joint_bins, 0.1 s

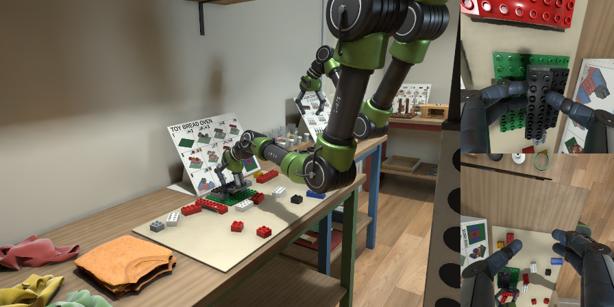R joints 27 21 121 26 -109 155, 512 -390 1082, -2 0 -100, -97 -24 2, 44, tips 0 -31 145, 12 30 147, -12 30 147. L joints -21 8 90 -23 -44 -152, 622 54 850, 30 -2 -95, 95 -4 30, 21, tips 0 19 129, 12 -19 131, -12 -19 131. Torso joints 656. Base. Camera -192 996 1317, 62 -74 -26, -77 -63 -4

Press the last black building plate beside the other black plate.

128 128 128 128 128 128 90 128 128 128 128 128 128 128 128 128 128 129 126 128 129 129 12 128 128 128 128 128 128 128 128 128 128 128 128 128
